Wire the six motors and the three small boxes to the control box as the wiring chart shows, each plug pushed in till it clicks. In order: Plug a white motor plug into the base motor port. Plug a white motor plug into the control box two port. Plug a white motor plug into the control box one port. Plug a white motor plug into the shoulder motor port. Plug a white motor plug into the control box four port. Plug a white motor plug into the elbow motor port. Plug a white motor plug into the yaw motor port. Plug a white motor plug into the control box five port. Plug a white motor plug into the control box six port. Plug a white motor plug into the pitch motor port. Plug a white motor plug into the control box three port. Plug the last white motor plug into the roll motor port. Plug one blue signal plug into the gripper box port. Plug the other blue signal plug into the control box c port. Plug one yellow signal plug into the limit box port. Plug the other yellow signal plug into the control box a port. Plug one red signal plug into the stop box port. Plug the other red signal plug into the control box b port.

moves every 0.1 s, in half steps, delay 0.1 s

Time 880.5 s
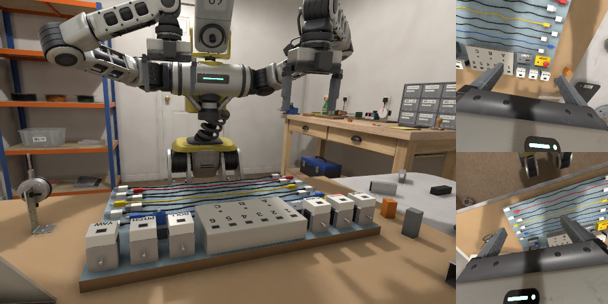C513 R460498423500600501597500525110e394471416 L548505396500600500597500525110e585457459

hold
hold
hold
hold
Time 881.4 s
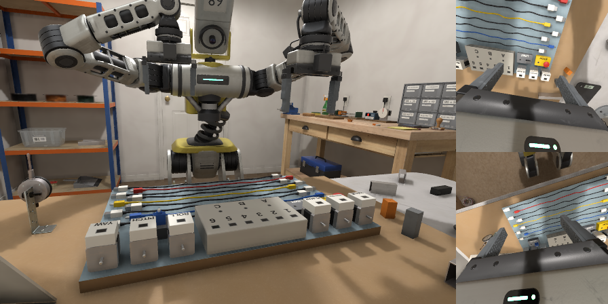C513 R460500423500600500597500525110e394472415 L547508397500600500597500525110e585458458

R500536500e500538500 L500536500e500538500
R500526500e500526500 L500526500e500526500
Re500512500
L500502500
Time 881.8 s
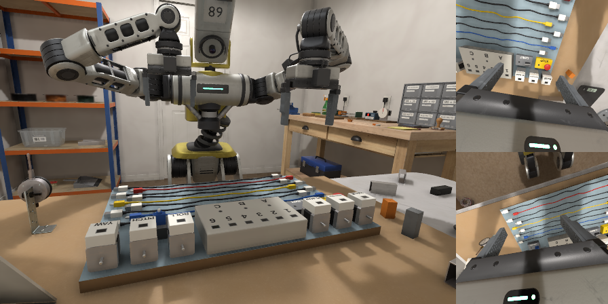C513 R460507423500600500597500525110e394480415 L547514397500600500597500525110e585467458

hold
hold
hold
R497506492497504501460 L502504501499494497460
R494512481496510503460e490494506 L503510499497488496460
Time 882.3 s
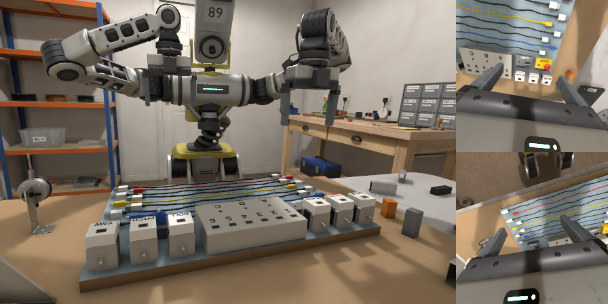C513 R460507423500600500597500525110e394480415 L547514397500600500597500525110e585467458

R493518470494516504460e486486511 L504514500496482494460
R491522460491522504460e485484512 L506520501496476491460
R489526452490526506460e485482512 L509522500495472488461
R487528446488530505500e489478512 L509524500493468487500
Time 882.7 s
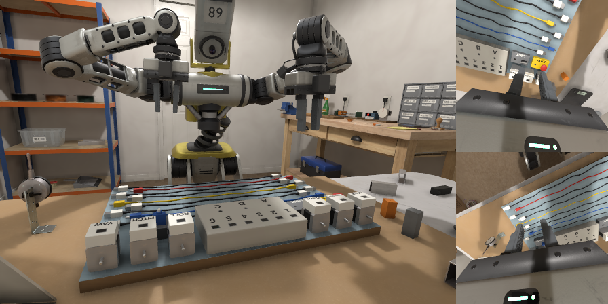C513 R458512416496600495599504511025e391478417 L549518397506600497591495540019e585467459

R485530445486532506500e492476512 L509524500491466486500
R485530445486530506500e499484506 L508524502493466487500
R487530446487530507500e506500496 L508524502493466487500
R487530446487530507500e511506492 L509524500493468487500
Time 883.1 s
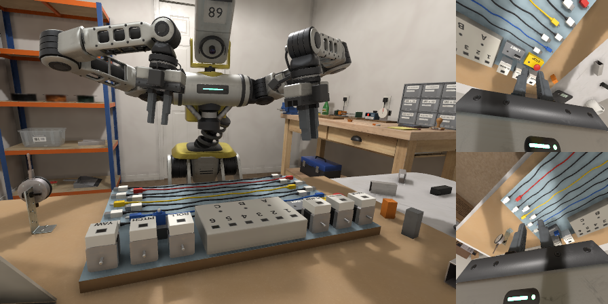C513 R455518404489599487599509487025e390474419 L551523397517598495577490562019e584466458

R486530448487530507500 L510522503493468487500
R486530448487532507500 L510522503493466487500
R486530448486532506500 L510524503493466487500
R485530450486530506500 L508524502493466487500
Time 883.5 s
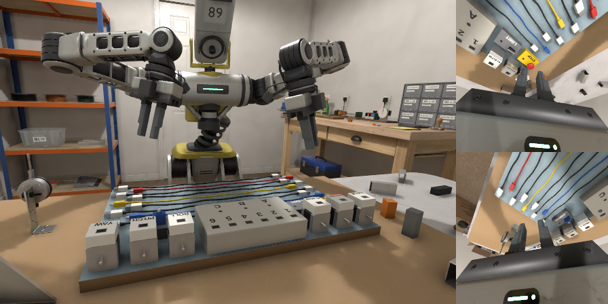C513 R452525392480596482592512463025e392475417 L553528398528596496558487581019e582466456

R485528450487530507500 L507522504493468487500
R487528451487530507500 L510522503493468487500
R487532451486530509500 L509526505493466487500
R485532450486530506500 L507526504493466487500
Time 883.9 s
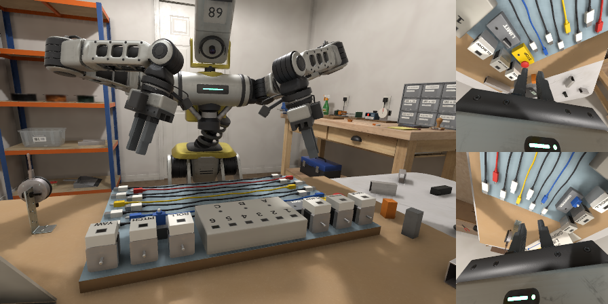C513 R449531381470593478580512441025e396478415 L555534398538593499534487593019e579467453

R485532450486530506500 L507526504493466487500
R486532452487530507500 L507526504493466487500e482504486
R487534455487530507500 L509528505493468487500
R488536458487530507500 L507530504493468487500
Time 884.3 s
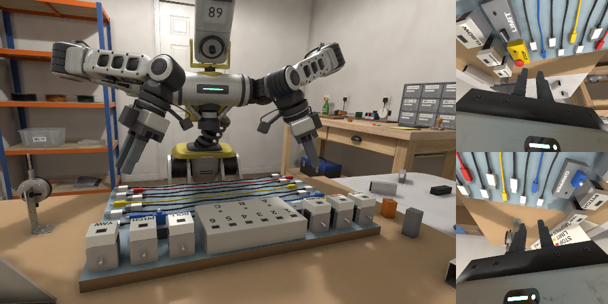C513 R446539370460589478563509423025e402481412 L556540399546588505508490599019e575469450

R490540463487530507500 L505534503493466487500
R490542468486530506500 L505538503493466487500
R492542480487528507500 L504542505492470489500
R496542494490524506500 L503544504494474490500
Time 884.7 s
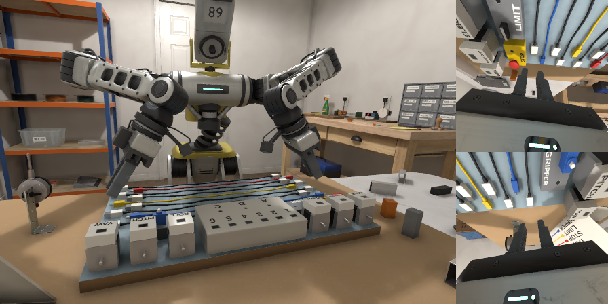C513 R443549362449584480541503409025e410487408 L558549400553584514479497598019e570475444

R499534502492516503500 L501536503496480494500
R499524502495512502500 L499524502497488496500
R499512502 L499512502497494496500
L500504500
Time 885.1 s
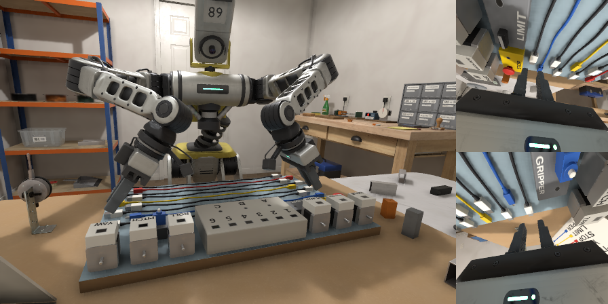C513 R443554362445582482532500405025e413491407 L558554401554582518468500595019e568479442

R500500500
hold
L500502500
R502508501500500496500 L500512500
R504518502502500492500 L501522498
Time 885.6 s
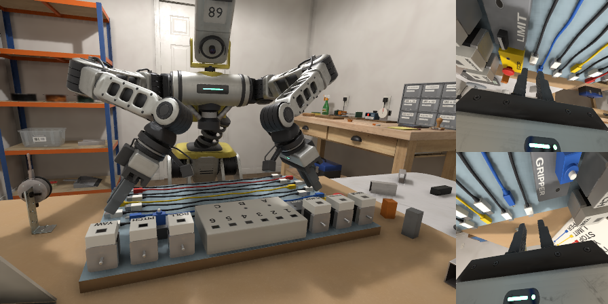C513 R443555362446582482532500405025e413491407 L558555401555582518468500595019e568479442

R504528502504502488500 L501528498499502502500
R502534501504502488500 L501530498
R502532501 L500528500
R502528501 L500524500
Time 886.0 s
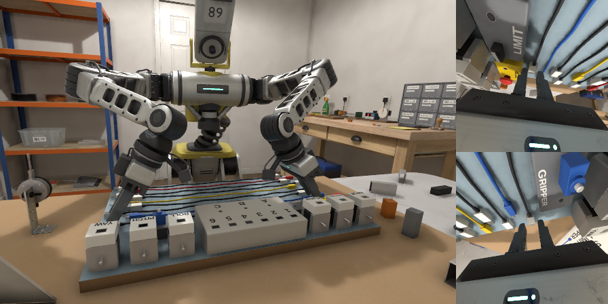C513 R444562362452586484531500405025e411494408 L558562400554582517469500595019e567483441

R500516500 L500514500
hold
R500500500
R500500500500500500475 L500500500500500500481
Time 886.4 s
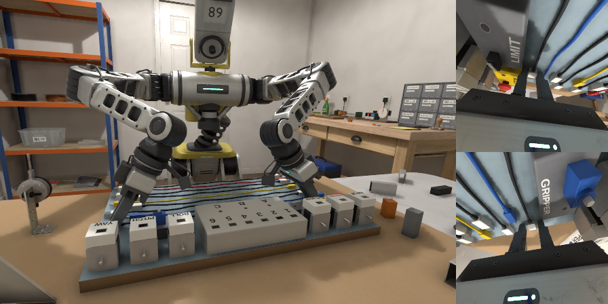C513 R444564363452586484531500405025e412495408 L558564400554582517469500595019e567484441

hold
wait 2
R500498500 L500498500
R502488501497502496500 L500490500496496503500
R504476502496506491500 L498478499493494505500
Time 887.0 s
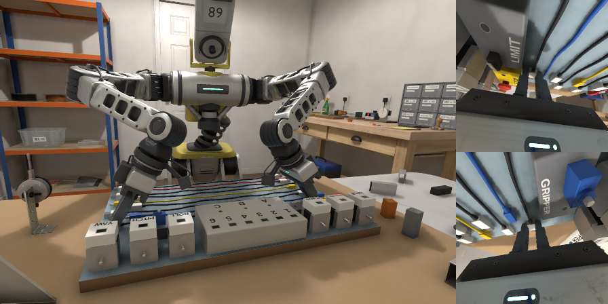C513 R444564363452586484531500405015e412495408 L558563400554582517469500595015e567484441

R505460503494512486500 L494464499488490505500
R510450503491516482500 L494454499485486508500
R516454504490518477500 L496454498481484511500
R525462504488520476500 L501462498478482513500
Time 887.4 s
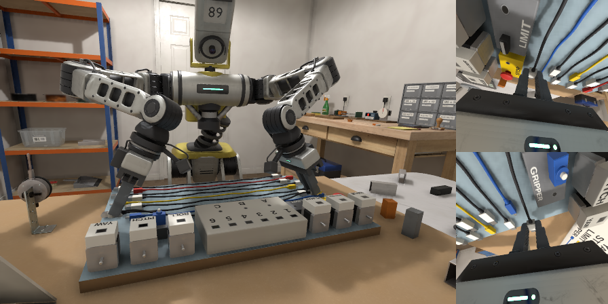C513 R445556363460590483523492403015e407491409 L557556400549586514462507592015e571479444

R529474504486520475500 L504472497476480512500
R532480503487520473500 L506478496476480512500e531478527
R530482502487520473500 L507482495476480512500
R533484501487520473500 L509486496476480512500
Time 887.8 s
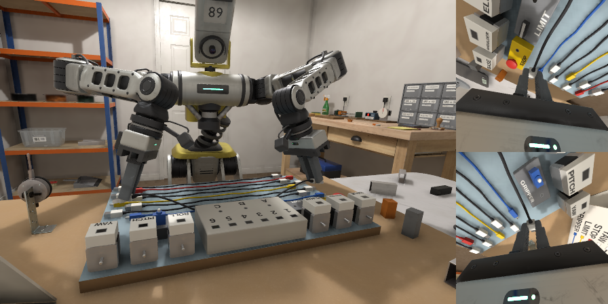C513 R451549364475595479505480402015e402490411 L558549399540592504448519583015e578474450

R533488501487520473500e486496506 L508488497478482513500
R532490503486520475500 L507488495475482514500
R532488503486522475500 L509488496475480514500
R533490501487522473500 L511490497476480512500
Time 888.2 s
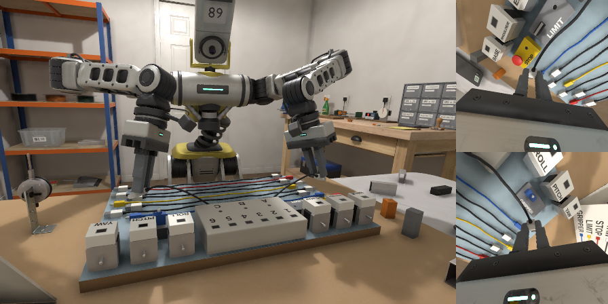C513 R458546364491596472485471406015e399489412 L559546398531595492434527570015e585472457

R533490501487520473500 L509490496476482512500
R533490501487520473500 L510490494476482512500
R531490500486520475500 L510490494476480512500
R531490500486520475500 L510492494478480513500
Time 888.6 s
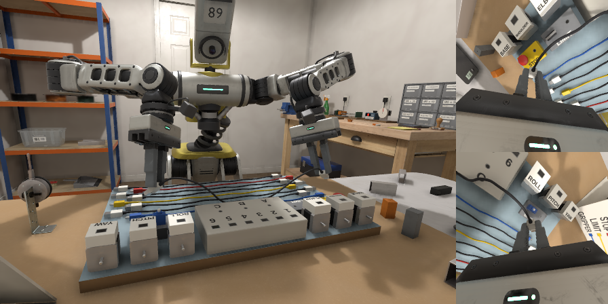C513 R467544365506592462461467414015e396491413 L562544397523594476421533552015e593473465

R533490501487520473500 L512492495478480513500
R533490501487520473500 L511490497476480512500
R531490500486520475500 L511490497476482512500
R534490499486520475500 L510490494476482512500e520504531
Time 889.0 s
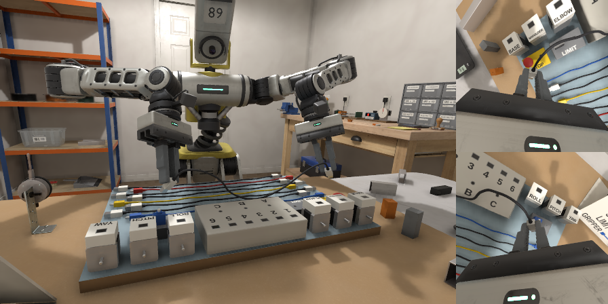C513 R473542365516586452444468424015e395493413 L564542396520591464412532535015e597474470

R538490501487520473500 L512492495476480512500e516504526
R538490501487520473500 L512490495476480512500
R540490500487520473500 L513490493476482512500
R542490501486520475500 L513490493476482512500
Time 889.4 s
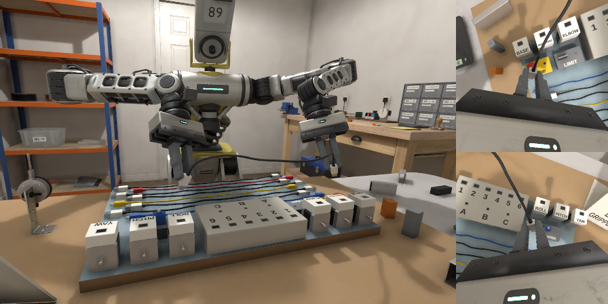C513 R481539365524577441427474437015e397496413 L567540395518585450405529516015e601475477

R546492501486522475500 L513490493476480512500
R554494501486522475500 L513490493476480512500
R565498500487520473500 L514490491476480512500
R576500501486520475500e574526484 L514490489476482512500
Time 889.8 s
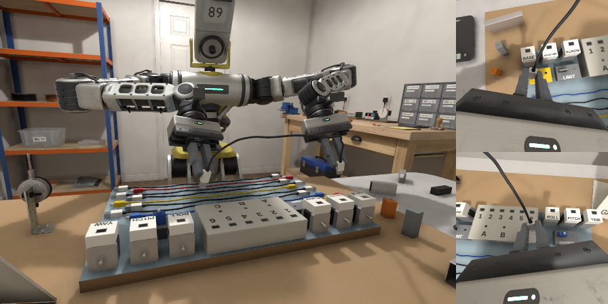C513 R491538366527565429414484452015e404502410 L569538394518576438402521497015e604479482

R589508503489516478500e589522485 L513492484476482512500
R596514502492512485500e597528491 L515494480475480514500
R591518497493510487500e593526498 L512500468476480512500
R581520495494508490500e586498499 L511508456478482511500
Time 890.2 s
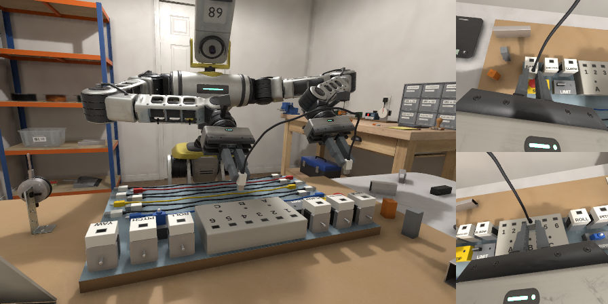C513 R513540366528554420406496465015e428509408 L573536389522564426403507477015e605484483

R564524485496506494500e568476499 L510516449485488508500
R544524475498504495500e552472500 L513522453491494504500
R526524471e536476500 L510522463
R512520472e522482500 L507518472
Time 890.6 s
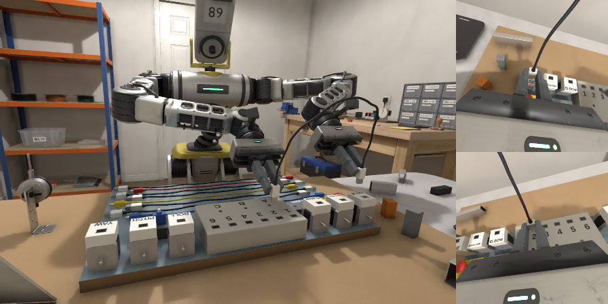C513 R525544363527550418405500469015e439505408 L575539380525558422405500469015e603487478

R504510484e509490500 L506510485
Re503494499 L502504496
R500500500
hold
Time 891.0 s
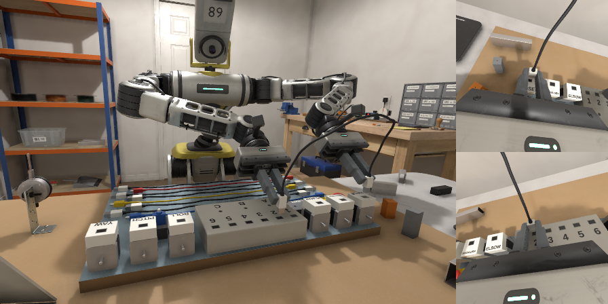C513 R526547359527550418405500469015e442502408 L576542376525558422405500469015e602488475

hold
hold
hold
hold
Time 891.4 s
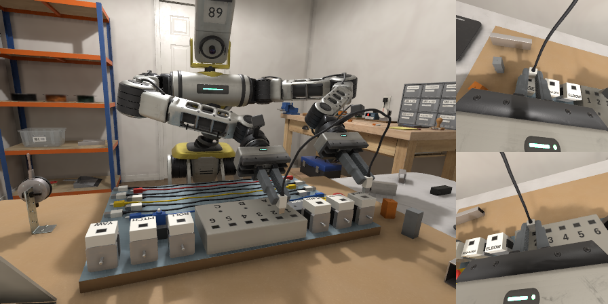C513 R526547359527550418405500469015e442502408 L576542376525558422405500469015e602488475

hold
hold
R499502502 L502502501
R499508502 L502506501498498499500
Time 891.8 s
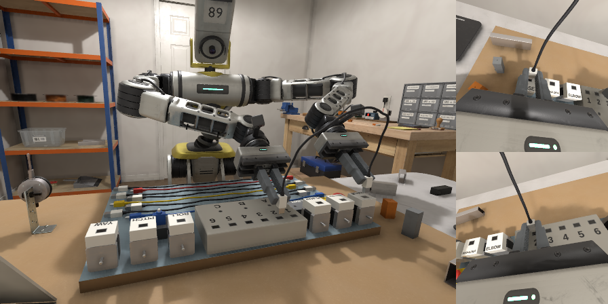C513 R526547359527550418405500469015e441502408 L576542376525558422405500469015e602488475

R499510502 L499510502
R501512503 L499512502500498500500
R501510503 L500512500
R500510500 L500512500
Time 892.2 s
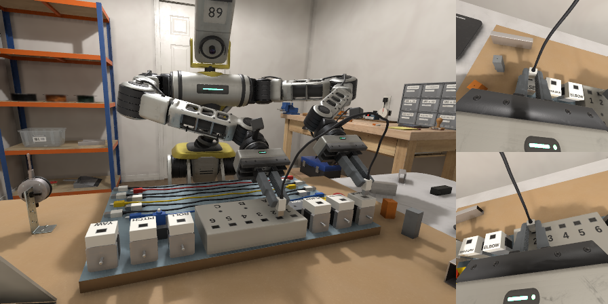C513 R526549360527550418405500469015e442504408 L576544377526557422405500468015e602489475

R500510500 L500510500
R500512500502498501500e504498500 L500512500
R500514500e503490499 L500514500
R500518500e504494500 L500518500
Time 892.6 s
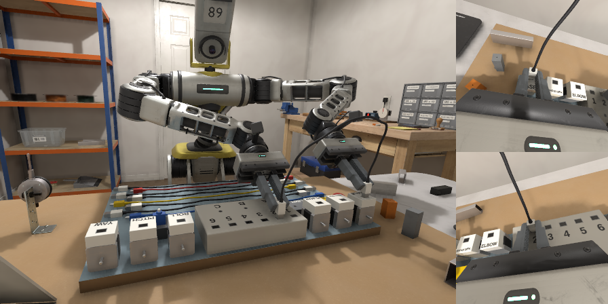C513 R526550359527550418405500468015e442504408 L576545376526557422405500468015e602490474

R500520500504500502500e506500501 L500522500504500502500
R500520500e506500501 L500522500
R500526500e506502501 L500526500506500501500
R500528500 L500528500
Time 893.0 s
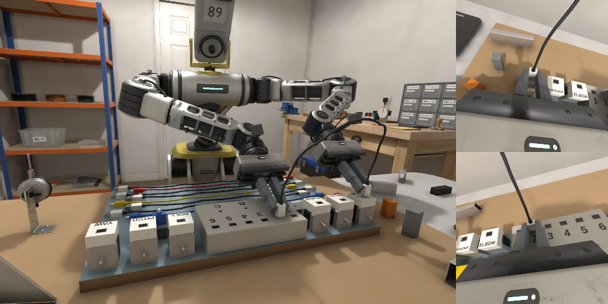C513 R526552360527550418405500468015e443502408 L576546376527556422405500468015e602491474

R501532498 L500532500
hold
hold
R500510500504500502500 L502510501502500501500
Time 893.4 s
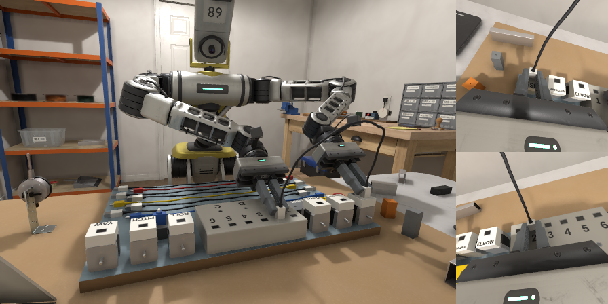C513 R526553360527549417405500468015e443503408 L576548376527556422405500467015e602491473

R500500500500500500510 L502498501500500500510
R500496500498500499507 L502496501500500500507
hold
hold
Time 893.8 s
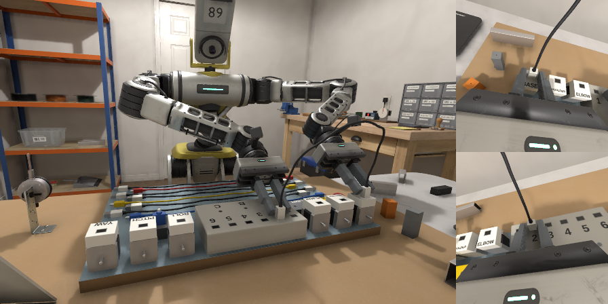C513 R526553360528549417405500468022e443503408 L577547377527556422405500467022e602492474

R499500502 L499498502
R495494513 L495492513e502488505
R488486528502500501500 L490484529
R475478544502496505500 L483478543505502498500
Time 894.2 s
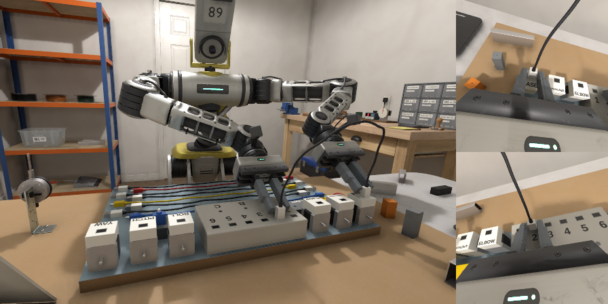C513 R526552361528549417405500468022e442502408 L576546378527556422405500468022e602490475

R464478549505492512500 L479476550512506495500
R451484538511488519500 L477482544518512491500
R443490523514484525500 L477494536524518488500
R441494515515482528500e447454498 L479500528527520487500e499486502
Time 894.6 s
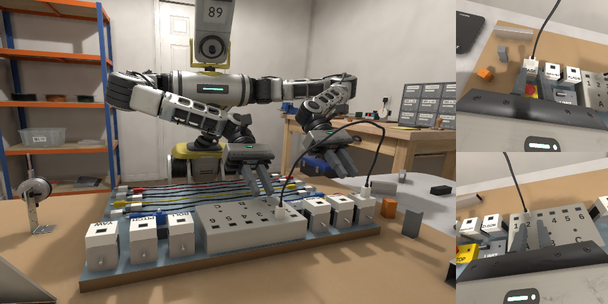C513 R518548370528554421407493463022e434497406 L572542388525561425404506472022e604487480

R441498510514482530500 L482502522527520487500e491472491
R443498507514482530500 L484502519527518487500
R445498506515482528503 L484502519528518485503
R446500504517482529500 L485504520530520486500
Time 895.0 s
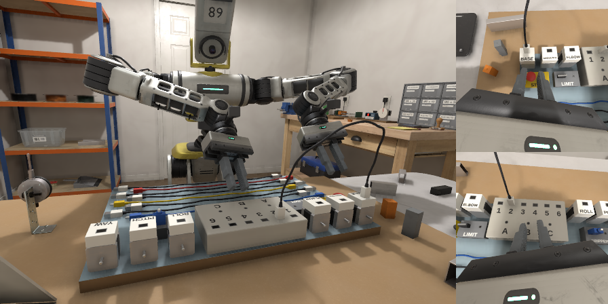C513 R505546372525568431417479449022e423488406 L567542393522573435403520490022e603481479

R448500505517482529500 L486502518527520487500
R448500505515482528500 L487502516527518487500
R448500505515482528500 L487504516527520487500
R447500502514482530500 L487504516527520487500
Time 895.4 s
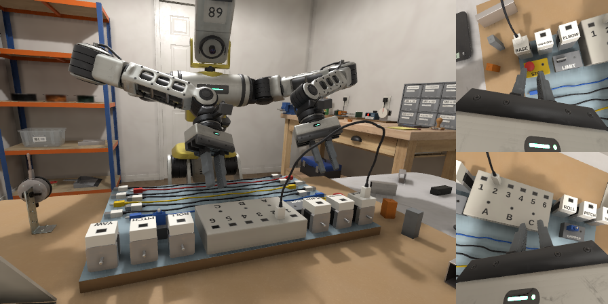C513 R494546373518580442430469435025e415482408 L564542397521583449405530509022e601477475

R447498502514482530500e482474509 L487502516528518485500
R447498502515482528500 L487502516528518485500
R449498503515482528500 L490502515527520487500
R447500502516482531500 L490502515529520488500e475482474
